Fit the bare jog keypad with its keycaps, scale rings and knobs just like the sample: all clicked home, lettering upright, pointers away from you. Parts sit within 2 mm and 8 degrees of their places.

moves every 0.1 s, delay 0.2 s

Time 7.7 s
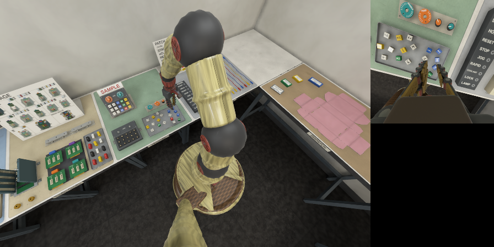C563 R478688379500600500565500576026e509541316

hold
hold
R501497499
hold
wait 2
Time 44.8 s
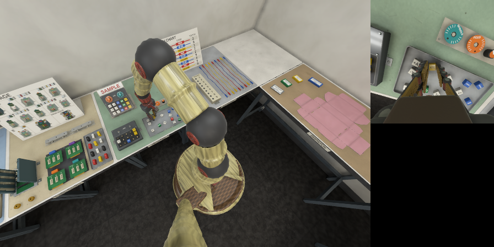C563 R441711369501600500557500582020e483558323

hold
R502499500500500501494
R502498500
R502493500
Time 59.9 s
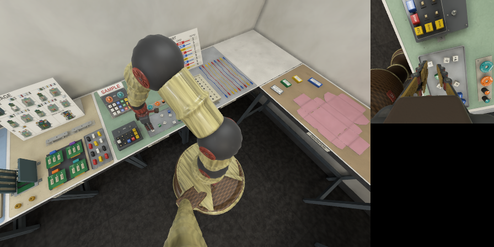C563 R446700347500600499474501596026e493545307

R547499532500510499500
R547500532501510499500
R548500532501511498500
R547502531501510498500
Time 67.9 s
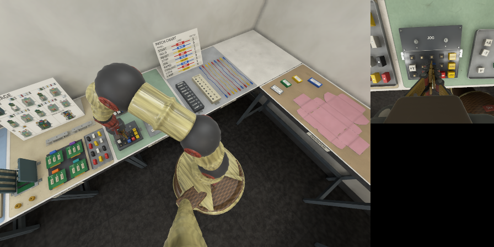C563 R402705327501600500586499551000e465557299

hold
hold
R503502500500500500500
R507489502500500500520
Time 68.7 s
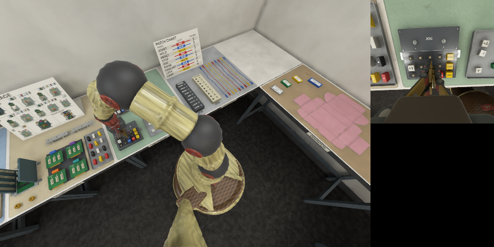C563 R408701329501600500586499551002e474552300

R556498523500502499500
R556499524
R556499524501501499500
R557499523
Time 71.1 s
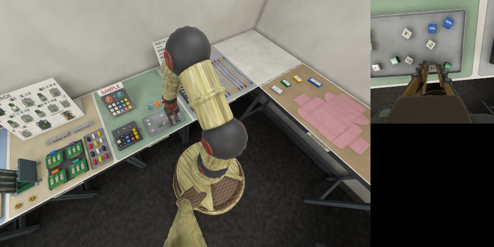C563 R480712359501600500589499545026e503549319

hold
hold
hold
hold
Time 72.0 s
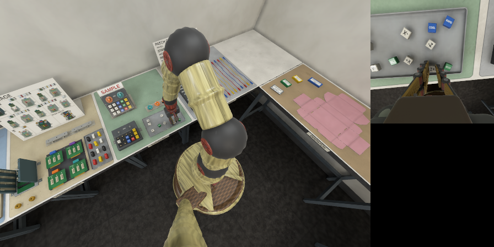C563 R480711359501600500589499545019e503549318

R491474494499478500500
R481475489499470500500
R471481484500466500500
R466488480500464500500
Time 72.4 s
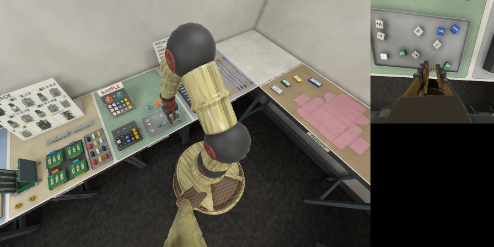C563 R475702357501600500572500569019e504543311

R464493480499463500500
R465496480499464501500
R465498480499464501500
R465499479499464501500
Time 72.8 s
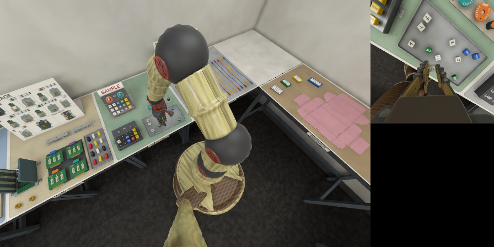C563 R461698349501600501525499597019e499542305

R464499479499464501500
R465499480499464501500
R465499480499464501500
R465499480499464501500
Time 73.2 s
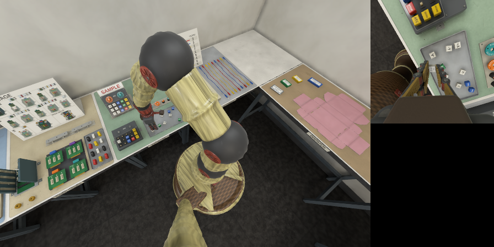C563 R445698340501600500471500596019e491543302

R464498481499464501500
R465498480499464501500
R465499480500463501500
R465499480500463501500
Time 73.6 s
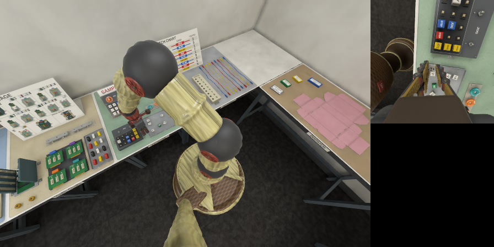C563 R429698332501600500425501566019e483546299

R465498480499464501500
R465498480499464501500
R465499480499464501500
R465499480500464501500
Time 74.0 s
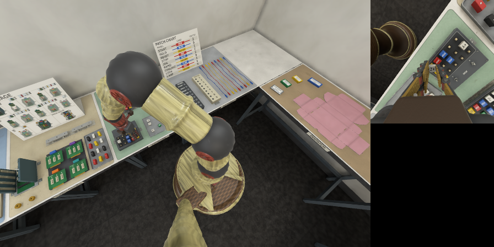C563 R413698323501600500401501517019e475549295

R466500481500465501500
R469501483500468501500
R475503485499472501500
R485505490499482501500
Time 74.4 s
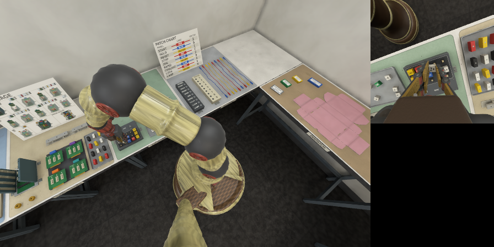C563 R398699315501600501406501465019e467553292

R494506496500491501500
R499503499
R502500500500499500500
hold
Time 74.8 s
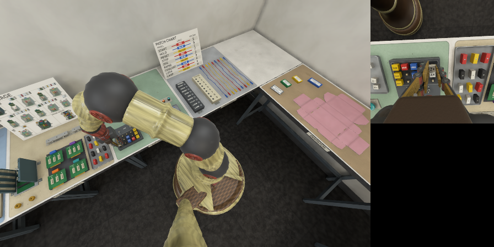C563 R394702312500600500414500449019e463556291

hold
R501502500
R502505500
R502507500
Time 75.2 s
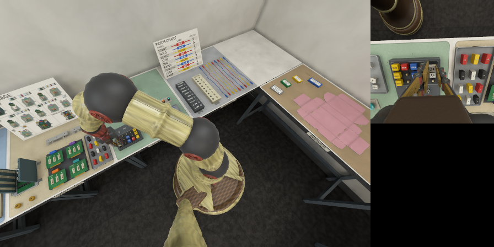C563 R393702312501600500414501448019e463557292

R502506500500501500510
R502503499500500500505
hold
R501501500
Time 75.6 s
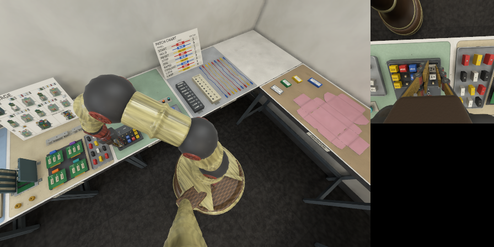C563 R393705312501600500414501449019e461558292

hold
hold
R502497500
R501492501
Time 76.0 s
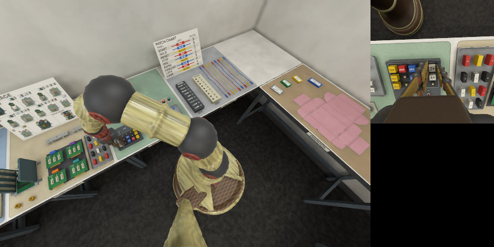C563 R394706312501600500414501448024e461558292

R500487502500501501476
R500489501
R501495500500500500500
R501498500
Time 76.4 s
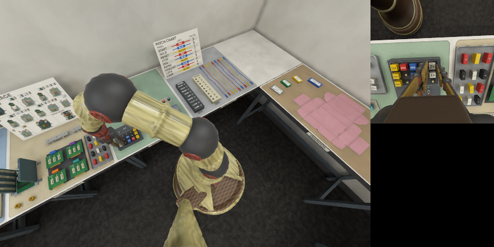C563 R393702313500600500414500449024e463557292

hold
hold
hold
hold
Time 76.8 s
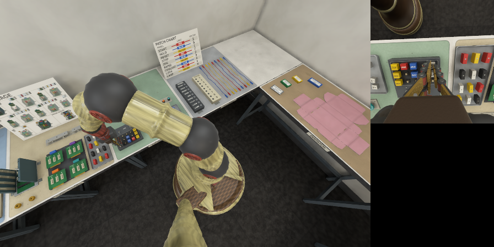C563 R393702313501600500414501449000e463557292

R502499500
R502505500
R501511500
R501514500
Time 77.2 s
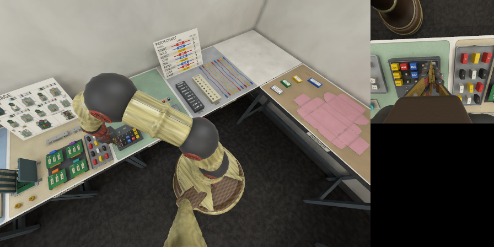C563 R393703313501600500414500449000e462557292

R501515500
R501516500
hold
hold
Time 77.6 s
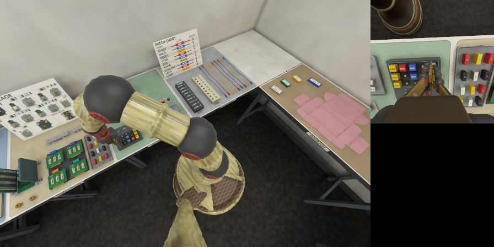C563 R391705314500600500414500449000e458559293

R502502501
R506489504499501500520
R518483515500503500500
R532483526500505501500
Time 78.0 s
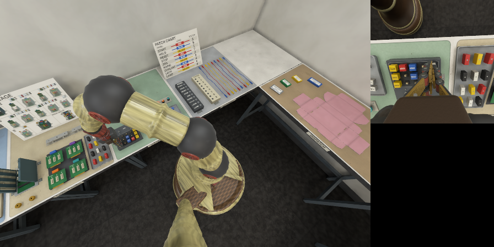C563 R393704314501600500414501449000e462558293

R543489534500507501500
R546494540500508500500
R546498542500507499500
R545499542501507499500
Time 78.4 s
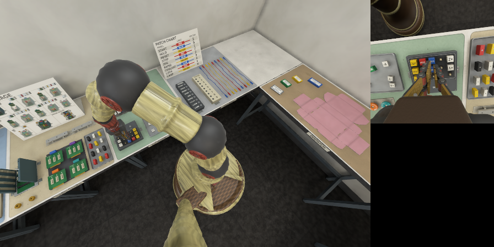C563 R409700328500600499409500458015e472552299

R546499542501508499500
R547498542501508500500
R547498543501508500500
R546498543501508499500
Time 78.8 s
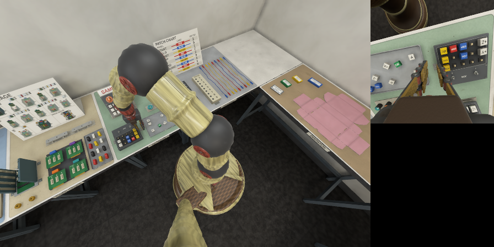C563 R429700346500600499405500469026e483549307

R546499543501508499500
R546499543501508499500
R547499543501508499500
R547499543501508499500
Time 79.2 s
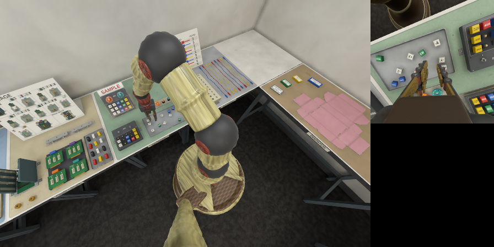C563 R448700364499600499402499481026e492548315

R547500543501508499500
R545502542501507499500
R540508537501507499500
R533513530501506499500
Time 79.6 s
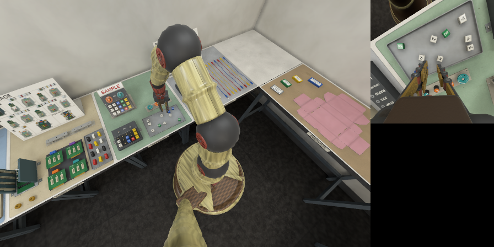C563 R468701382499600499400499492026e500550324

R519515518501504499500
R507513508
R501507501
hold
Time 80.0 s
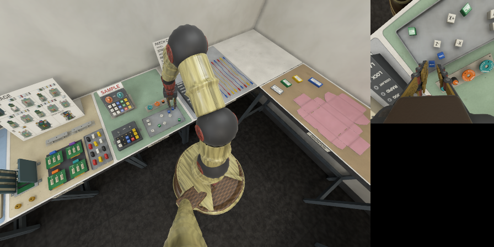C563 R477707390500600499400500499026e503555331

hold
hold
R500499500
hold
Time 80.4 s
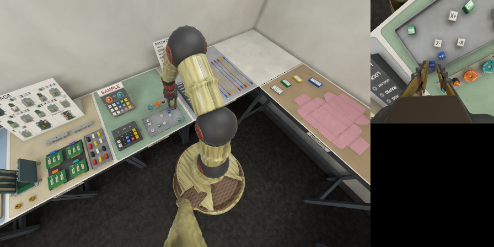C563 R477707391500600500400500498026e503555332

hold
R499499499
hold
hold
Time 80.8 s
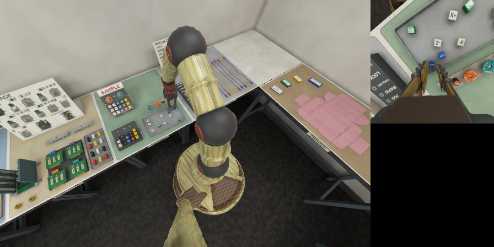C563 R477708391500600500400500498026e503555332

hold
R502503499
R502508499
R501510499
R501508499500500500489
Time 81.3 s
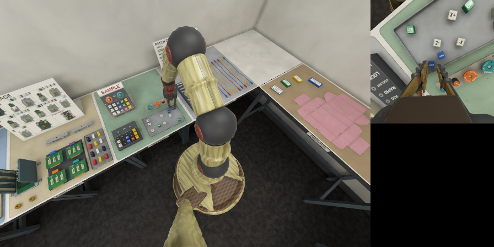C563 R477709391500600500400500498026e502556333

R501504499
hold
hold
hold
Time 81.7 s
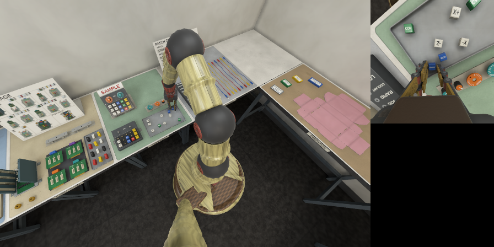C563 R477713391500600500400500498026e502558334

hold
hold
R500498499500500500494
R500497499
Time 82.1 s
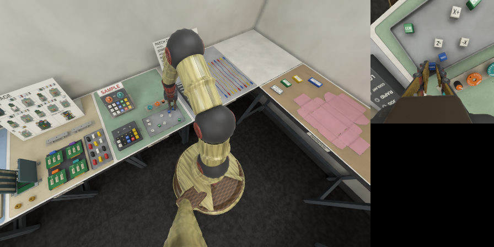C563 R477712391500600500400500498019e502558334

R501492499
R499485498
R492474493500498500500
R482467485500494500500
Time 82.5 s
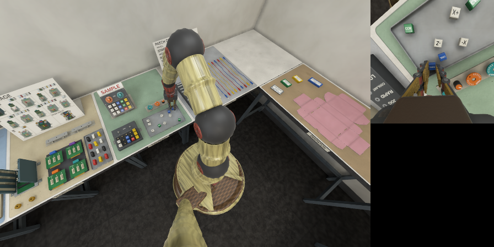C563 R477710390500600500400500498019e502556333

R468472475500492500500
R456483467499491500500
R450492464499491500500
R449497464499491500500
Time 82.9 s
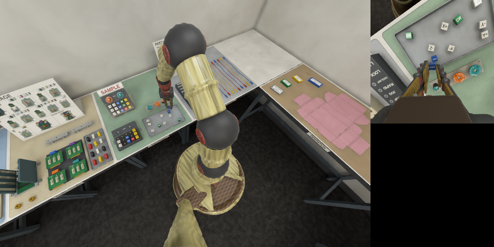C563 R466699383501600501401501490019e498550323

R450499463499491501500
R450499463499491501500
R450499463499491501500
R450499463499490501500
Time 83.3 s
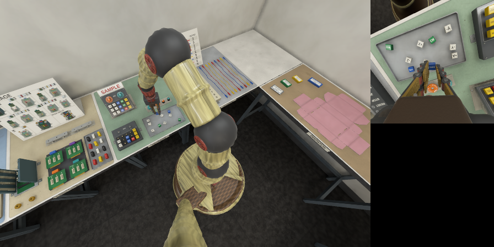C563 R445698367502600500403502476019e488550315

R451500463499491501500
R450499463500491502500
R450500463499491502500
R451499464499491501500
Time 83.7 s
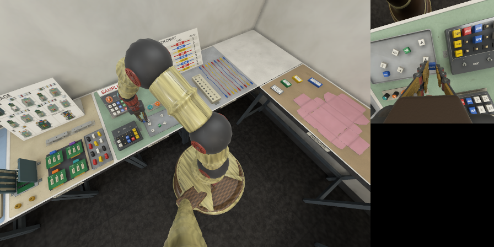C563 R423698352502600500407502463019e478552308

R456502468499492501500
R463504473499493501500
R477507482499495501500
R489507491500497501500
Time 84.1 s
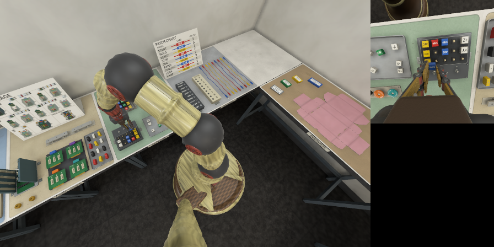C563 R403699337502600500413501451019e467556303

R498504498
R501500500
hold
hold
